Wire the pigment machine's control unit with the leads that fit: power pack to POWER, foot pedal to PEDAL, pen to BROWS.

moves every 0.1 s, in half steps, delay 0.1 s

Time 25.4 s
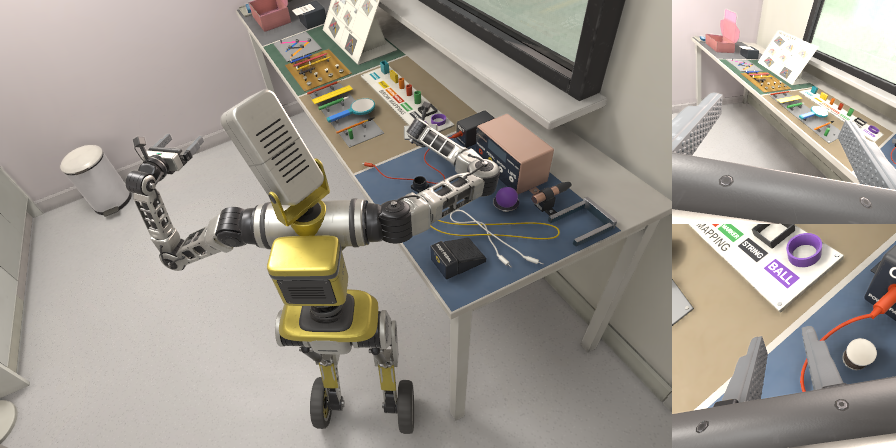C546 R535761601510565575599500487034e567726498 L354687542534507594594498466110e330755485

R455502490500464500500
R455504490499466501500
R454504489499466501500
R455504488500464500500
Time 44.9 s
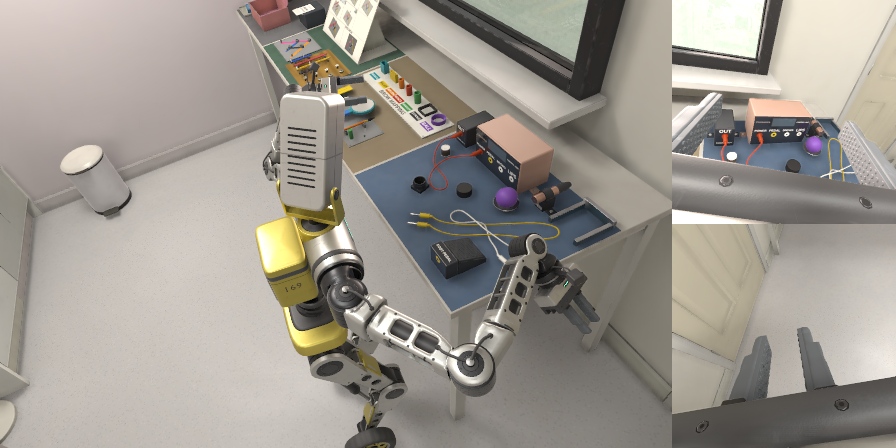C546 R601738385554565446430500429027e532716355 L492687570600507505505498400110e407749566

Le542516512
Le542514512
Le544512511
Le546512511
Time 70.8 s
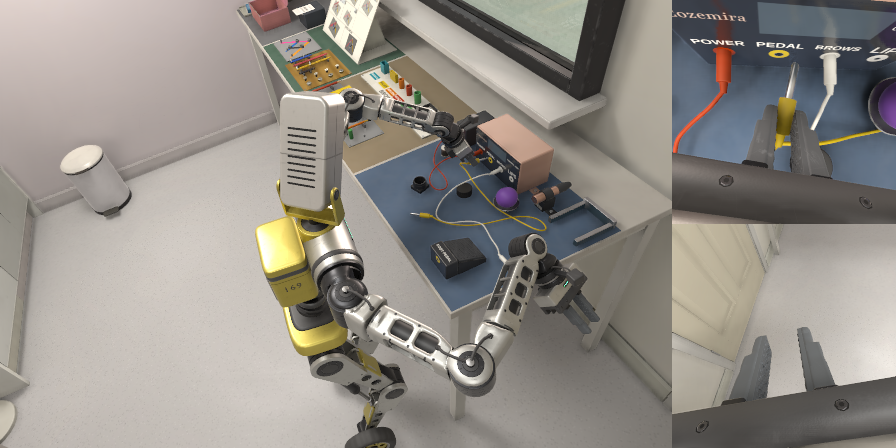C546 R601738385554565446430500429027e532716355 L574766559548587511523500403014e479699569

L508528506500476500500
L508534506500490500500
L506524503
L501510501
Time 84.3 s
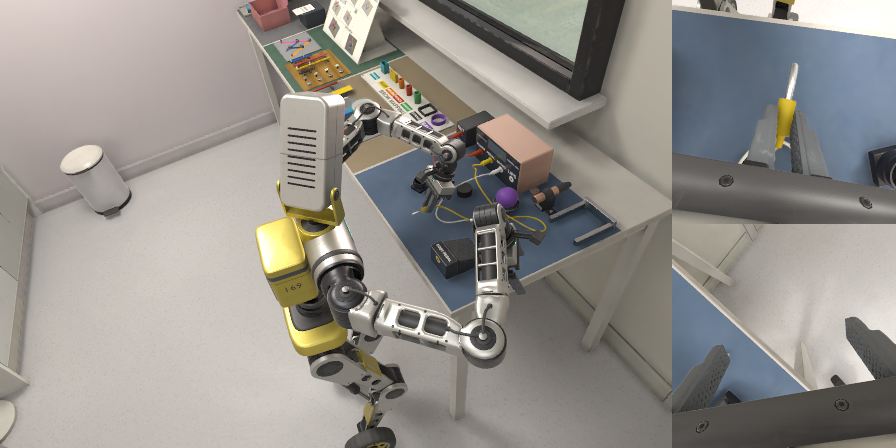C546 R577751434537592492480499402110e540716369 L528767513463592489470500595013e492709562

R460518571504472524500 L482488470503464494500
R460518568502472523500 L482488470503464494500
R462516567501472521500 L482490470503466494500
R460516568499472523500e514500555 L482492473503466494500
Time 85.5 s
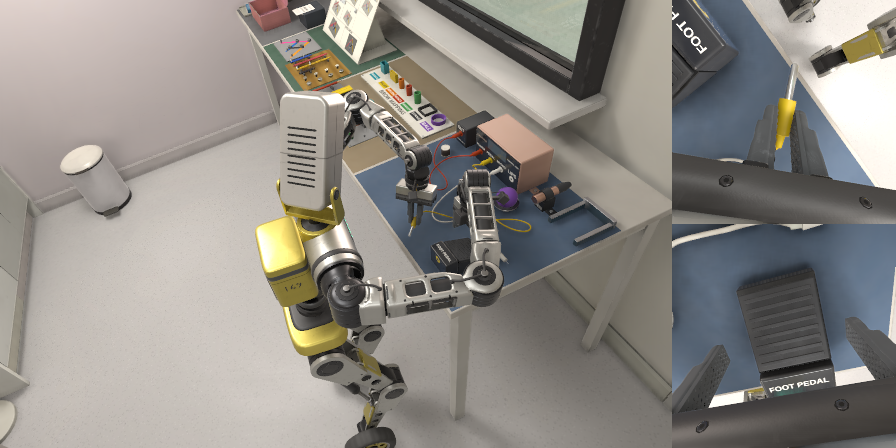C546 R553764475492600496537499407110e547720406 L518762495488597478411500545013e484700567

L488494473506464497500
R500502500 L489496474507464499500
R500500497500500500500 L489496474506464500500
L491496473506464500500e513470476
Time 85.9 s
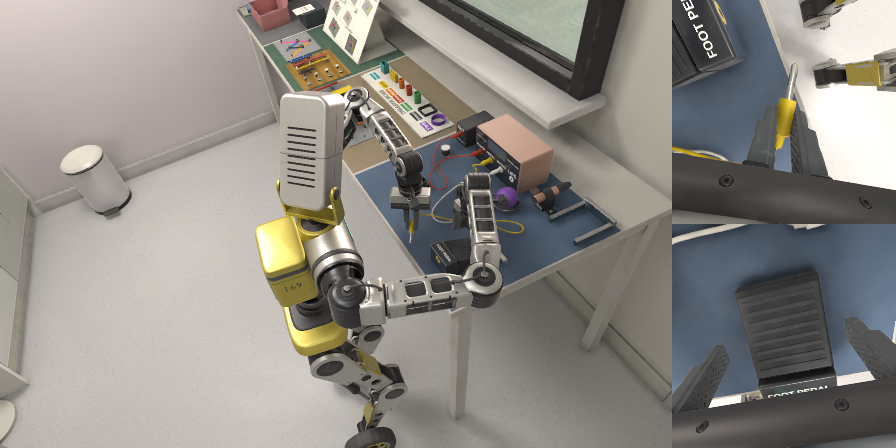C546 R553767475491599496539500408110e547721407 L515760488496598481401499517013e486696564

R500500500 L492498474506464500500
L493500476501464499500
L496500479496464498500
L498498480493464498500
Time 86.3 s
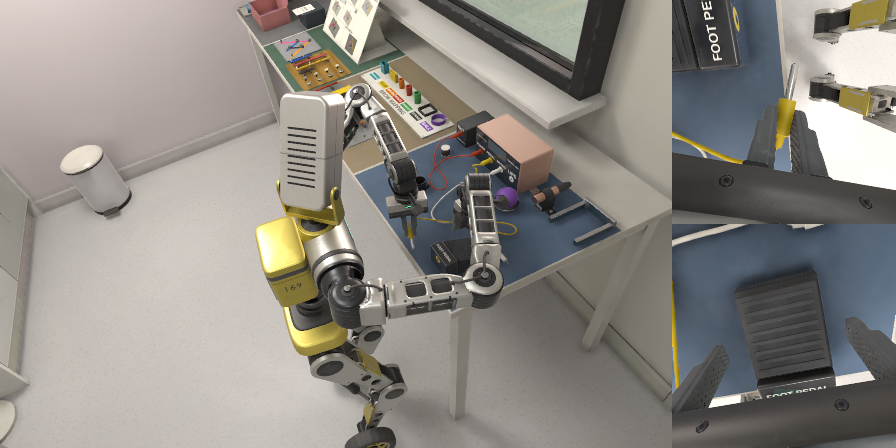C546 R553767475491599496539500408110e547721406 L513760483502598483401500489013e489690559

L498498480493466498500
L498500480493466498500
L498502480493464498500e502482484
L500500480494464497500
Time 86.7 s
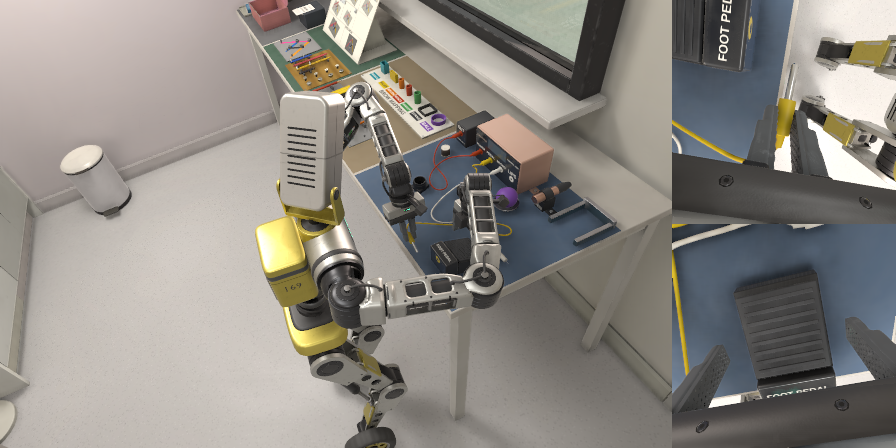C546 R553767475491599496539500408110e547721406 L512760478508597479407500463013e489688557

L500500480494464497500
L502502482494464497500
L502502482494464497500
L502502482494464497500
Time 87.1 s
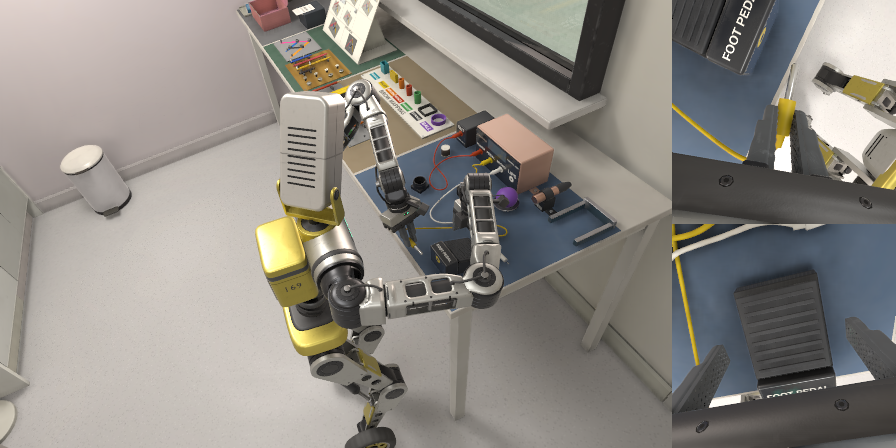C546 R553767475491599496539500408110e547721406 L513760474516596478421500439013e490684553

L502502482496464496500
L503502480496464496500
L505504479496466496500
L505506476496466493500e517478451
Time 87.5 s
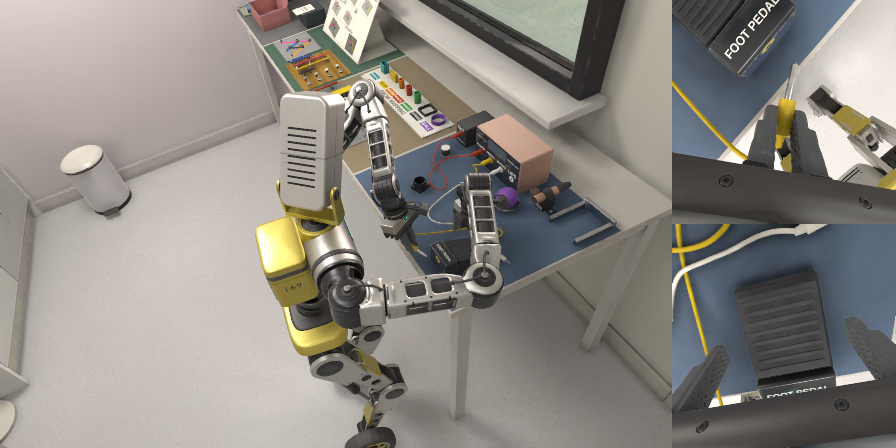C546 R553767475491599496539500408110e547721406 L513761469525595481440499420013e493680547

L503506472496464493500e518476444
L505504470497464494500
L505504473497464494500
L505506479497464494500
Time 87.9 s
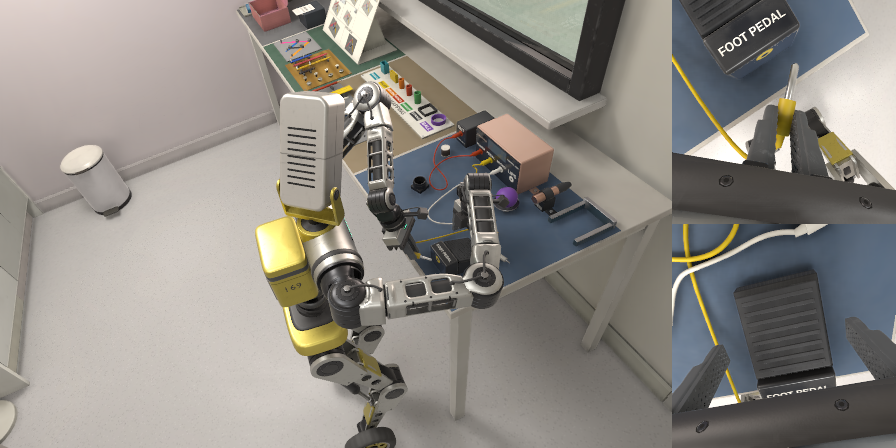C546 R553767475491599496539500408110e547721406 L514762463534593487464500407013e497676535

L505506482497464494500
L505506485499464493500
L502506487499464493500e507490444
L503506492500464494500
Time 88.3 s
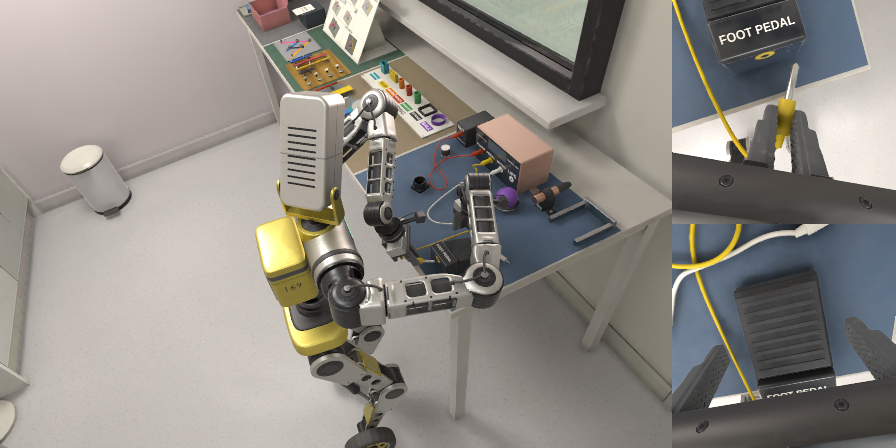C546 R553767475491599496539500408110e547721406 L515764460541591496491500400014e501675523

L502508496500464494500
L503508497500464494500
L503508500502464493500
L504512504502464493500
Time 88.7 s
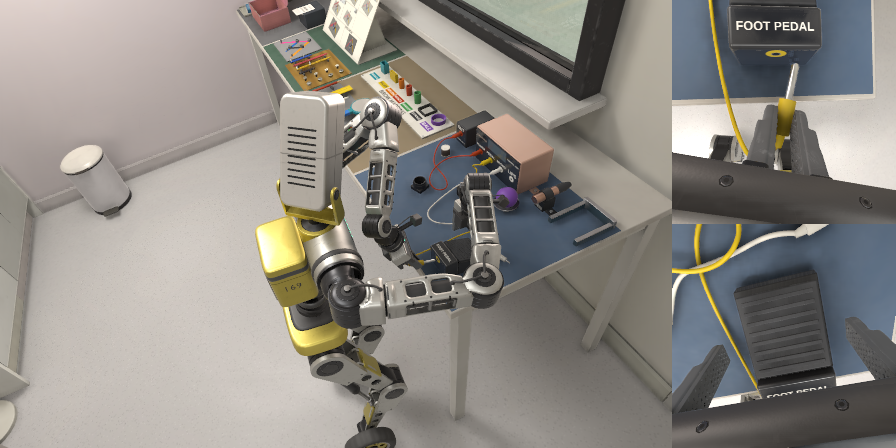C546 R553767475491599496539500408110e547721406 L516765459545589508519500402014e502674513

L504518507502468493500
L506528506500478497500
L506532503500490500500
L504522502
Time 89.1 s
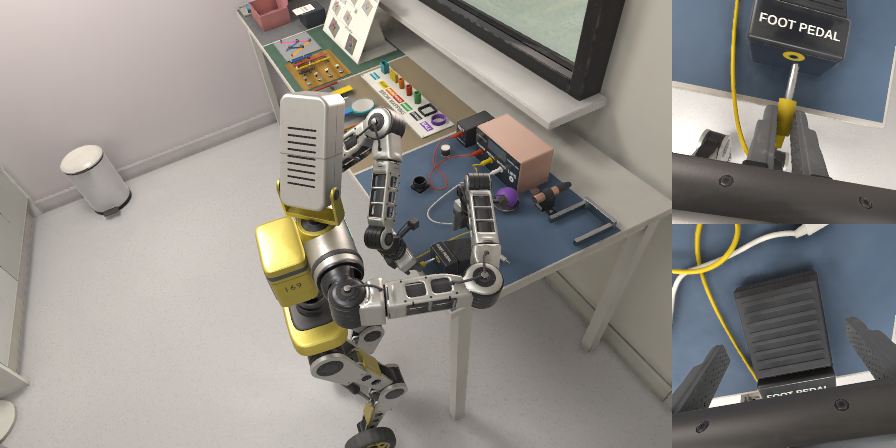C546 R553767475491599496539500408110e547721406 L517770460545587518538500408014e504676505

L501510501
L499502501500500500500
hold
L500500500
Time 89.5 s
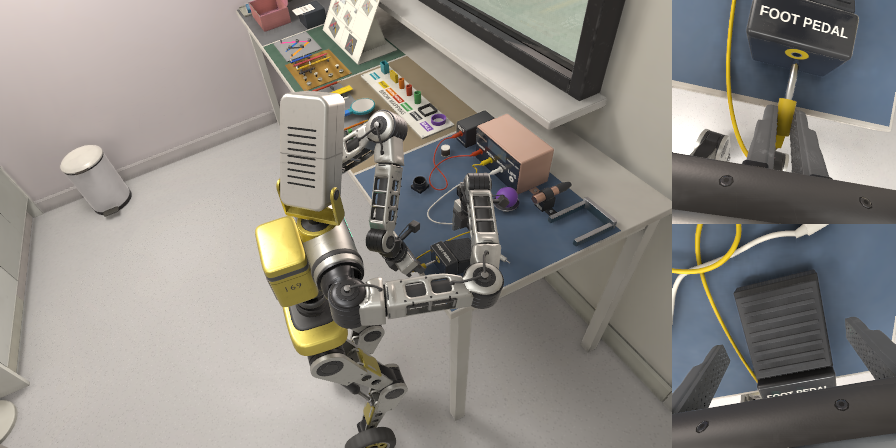C546 R553767475491599496539500408110e547721406 L517772460545587518539500408014e505678504

hold
R500504500
R499518501
R499534501
R500548503
R500556503
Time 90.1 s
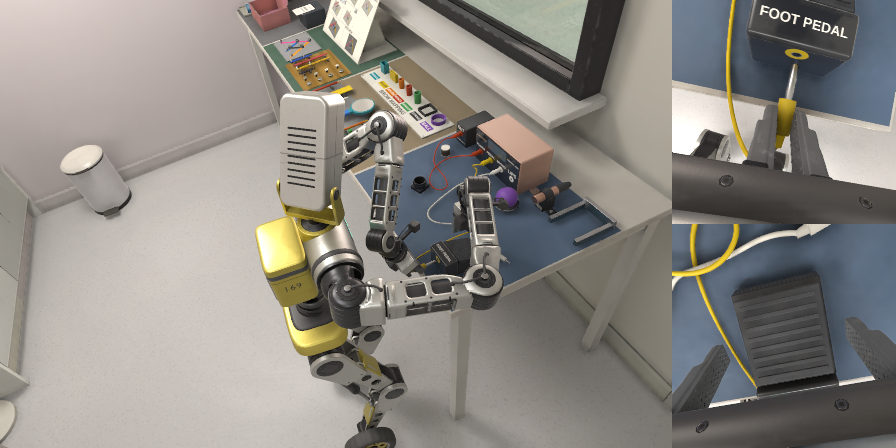C546 R553771475491599496539500408110e547723406 L517772460545587518539500408014e505678504

R500550500
R499538499
R500522500
hold
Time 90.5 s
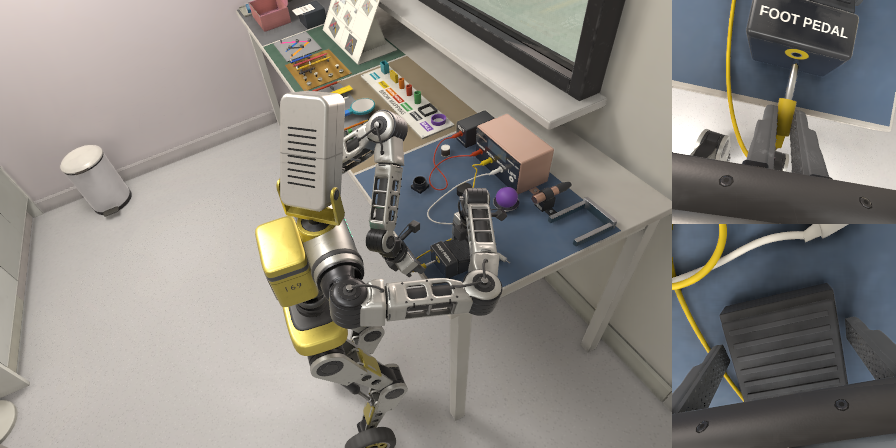C546 R553781475491599496539500408110e546729406 L517772460545587518539500408014e505678504

hold
R500498500500500500460
R500498500500500500460
R500500500500500500460
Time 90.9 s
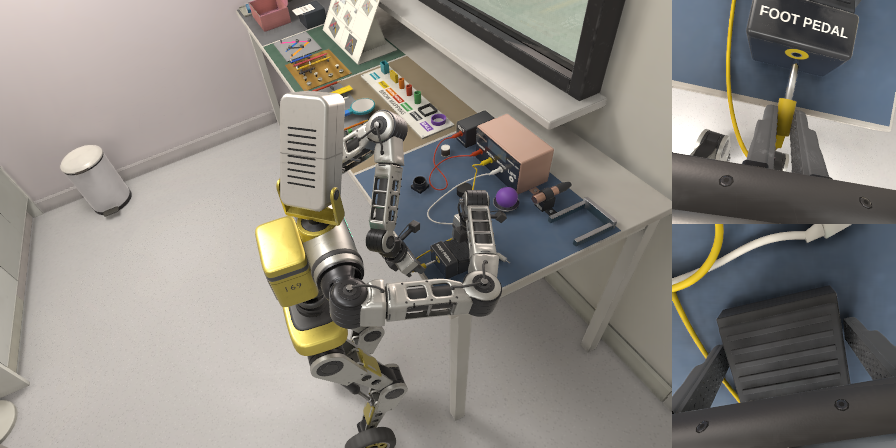C546 R553783475491599496539500408092e546729406 L517772460545587518539500408014e505678504

R500500500500500500490
R500500500500500500490
R500500500500500500490
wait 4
L506500503
L508500506
L508500506
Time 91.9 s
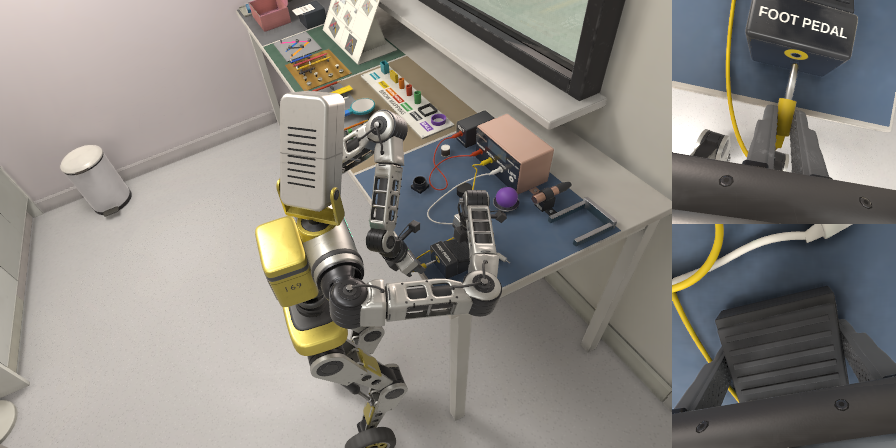C546 R553783475491599496539500408091e546729406 L518772460545587519539500408014e505678504

L506500503e496494498
L507500502e496494498
L507498502e499498501
Le500500503
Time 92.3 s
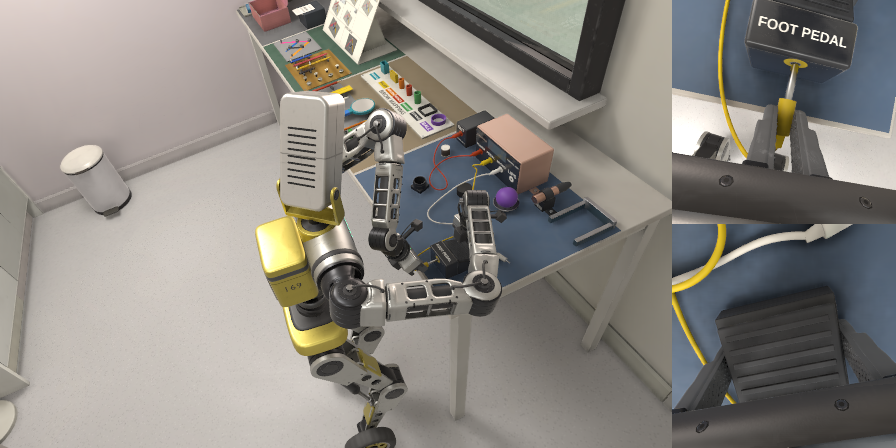C546 R553783475491599496539500408091e546729406 L519772461545587519539500408014e505677505

L501500501
hold
hold
L508500503
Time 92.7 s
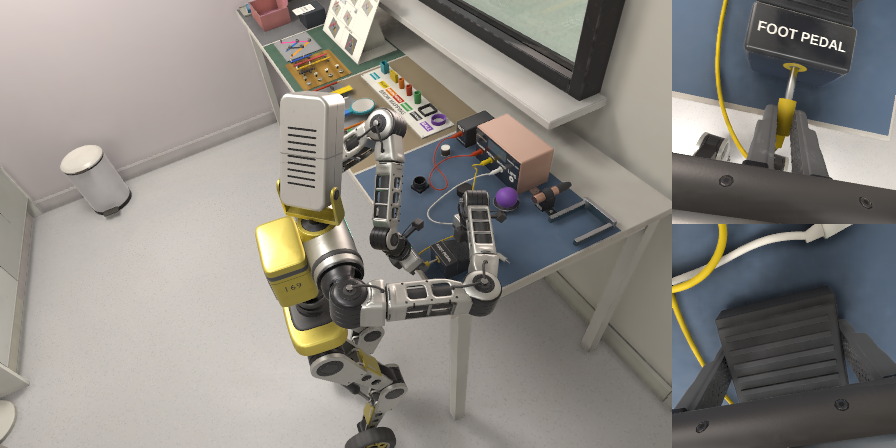C546 R553783475491599496539500408091e546729406 L520772461545587519539500408014e505677505

L518500507
L522500509
L522500509
L525500512
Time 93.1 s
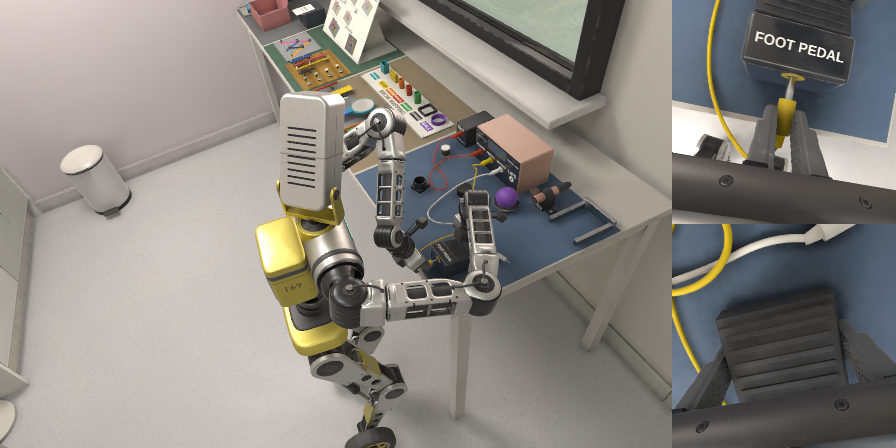C546 R553783475491599496538500408091e546729406 L523772462544588518538500408013e505678507

L529500513
L528500512
L534502515
L539502518
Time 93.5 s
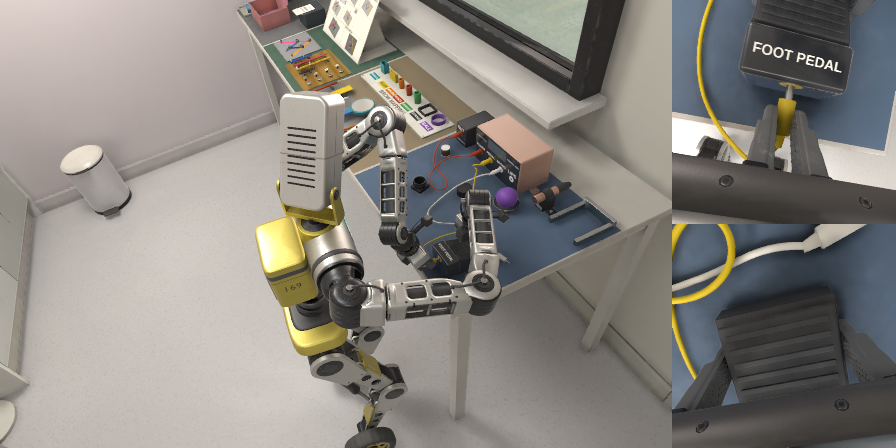C546 R555783475491599496538500407091e546729407 L525772463543588517538499407013e505678510

L542502521
L536502518
L521500510
hold
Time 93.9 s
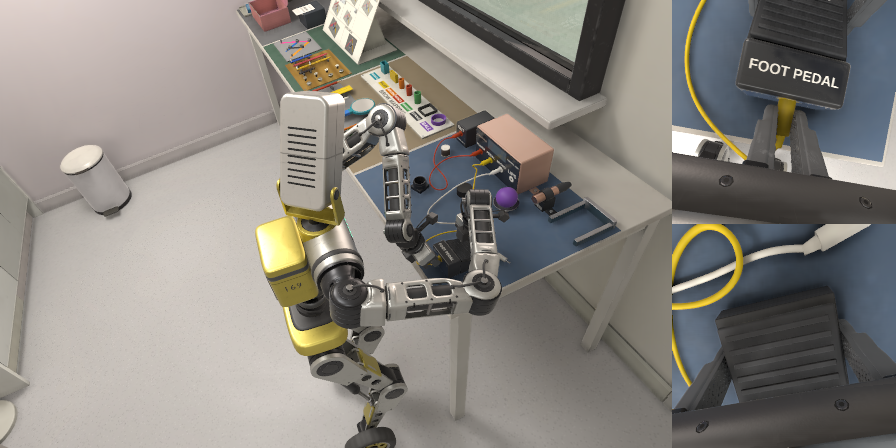C546 R555782475491600496538500407091e546729407 L529772465543589517538499407013e505679512

hold
L506500503
L492500497
L487500495
L490500496
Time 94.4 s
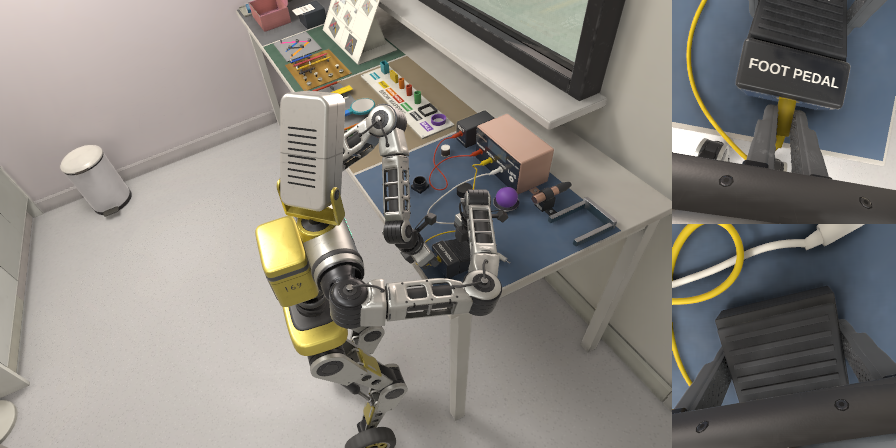C546 R554783475491600496539500408091e546729406 L528772464544588518539500408013e505679511

hold
hold
R501500501500500500519 L496500498501500499514
hold
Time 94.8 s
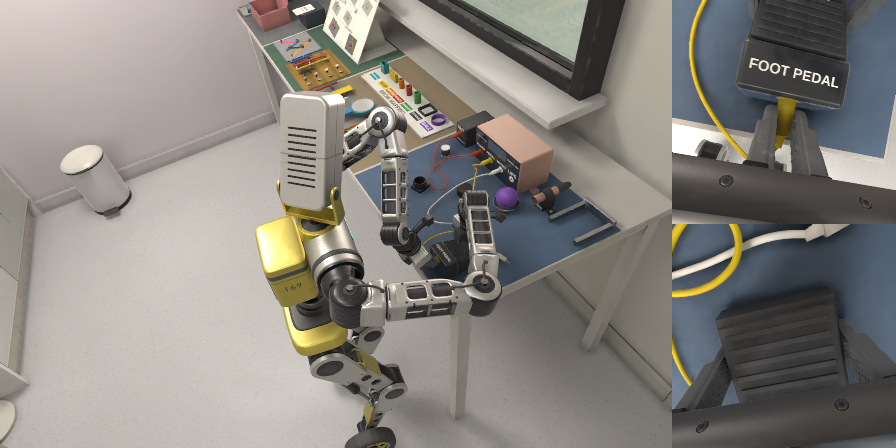C546 R553783475491599496539500408091e546729406 L527772464545587519539500408013e505678510

hold
hold
hold
hold
R500474500 L493480496500504500506
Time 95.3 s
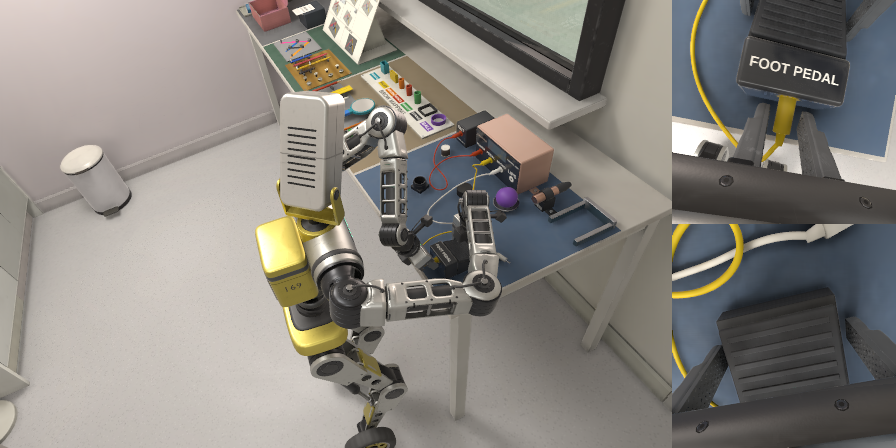C546 R553783475491599496539500408110e546729406 L526772464545587519539500408027e505678509

R500448500 L487458493500510500500
R501422499502500496500 L487454493500520497500e476468518
R504408496504500490500 L494462494502530496500
R509408475506500489500 L510472499502534496500
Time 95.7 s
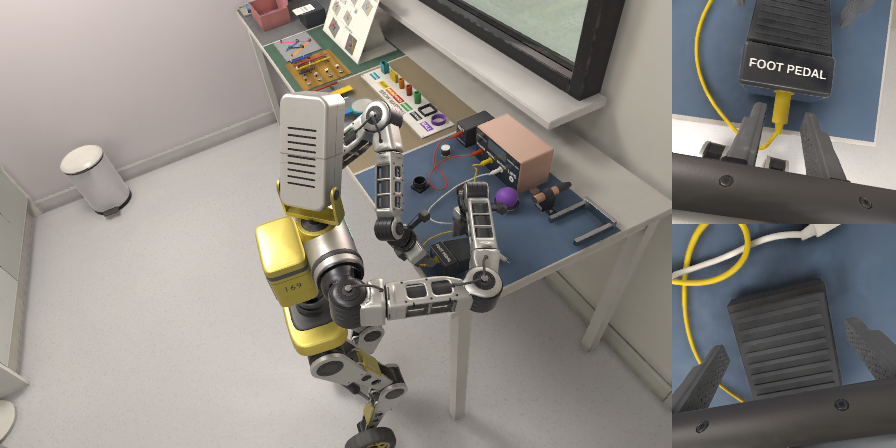C546 R553775475491600496539500408110e547724406 L525766463547587516534500406033e502674512

R517416451505500487500e501446449 L525484503500536494500
R524430433505500487500e496444429 L544494511500536494500
R526446420506500489500e489460413 L556498518502536496500
R527458410504500490500e484482408 L559502518500536494500
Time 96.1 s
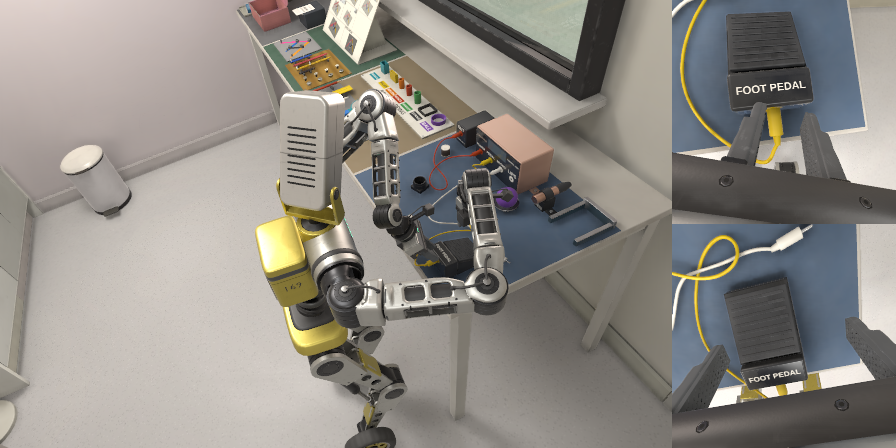C546 R557753466502600501539500408110e547712395 L529761464553585502504500400033e500672521

R529464406503498489500 L558504517499536496500
R530474404503498489500 L553506518499536496500
R530480404506500489500 L552504517497536494500
R530488404504500490500 L552504517499536496500e491516539
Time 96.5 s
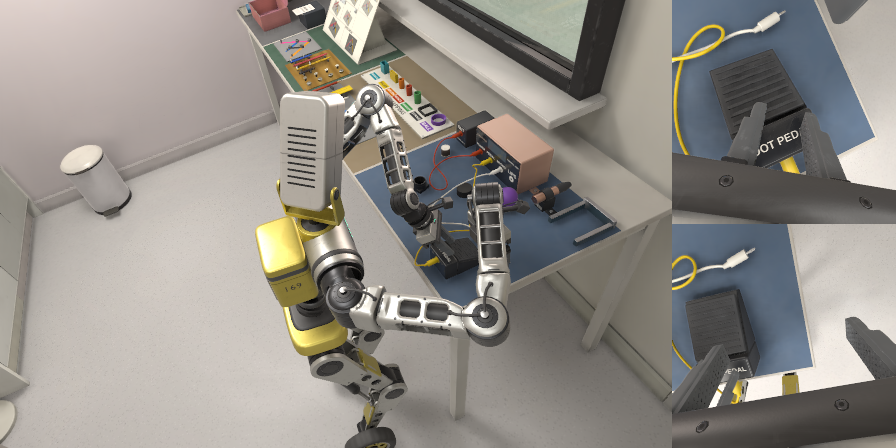C546 R563745445511599505540500408110e542710374 L542762468555583486477500403033e498676534

R529496409503500489500 L552504517500534494500e491512528
R524500424503500492500 L552504517497536494500e494512525
R517500445502500496500 L551506515497536497500e499524528
R509500472500500497500 L551504518499534496500e504536533
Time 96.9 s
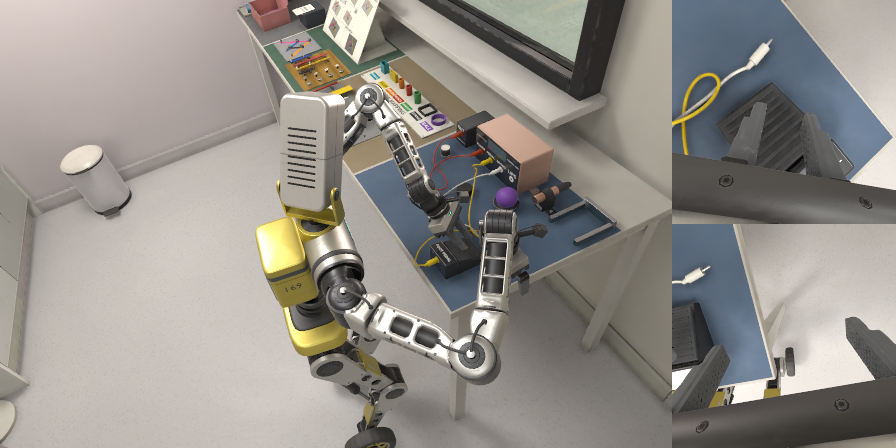C546 R569744425518598508540500408110e533712357 L554763471552580470451499413033e497680541

L551504518497534494500e506554538
L555504517497534494500e509582547
L559508518497536494500e513604543
L549510517497536497500e511596529
